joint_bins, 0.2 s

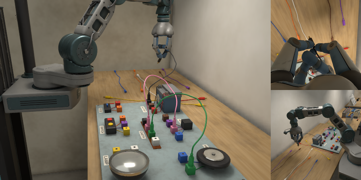R joints 39 -71 31 70 8 80 85, 582 113 1036, 1 -2 -100, 48 -88 2, 0, tips 0 -20 158, 10 0 157, 0 -23 109, -10 0 157. Torso joints 595. Base. Camera 250 -1026 1247, 16 93 -32, 99 -17 1

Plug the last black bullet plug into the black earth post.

149 116 104 149 112 130 83 0 128 128 128 128 128 128 128 128 128 128 128 128 128 128 128 128
